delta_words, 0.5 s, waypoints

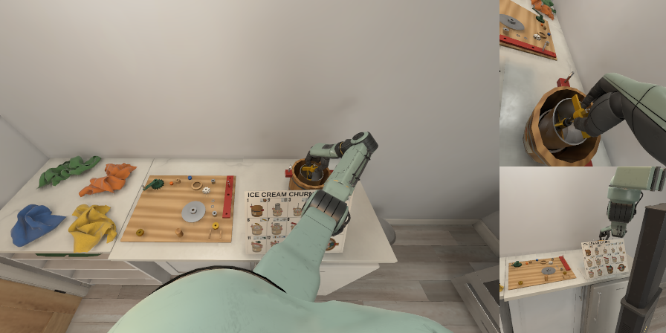R 304 685 598, -1 100 7, -74 -5 67, 8, tips 19 38 148, 21 76 150, 9 54 75, -13 52 67. Base. Head -25 49. Camera 872, 0 75 66, 100 0 0

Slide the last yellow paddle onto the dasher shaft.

R down 23 near 1 tipaway 0 close 8t501506499i500494498m500500500r500499501 B500500500 E500500
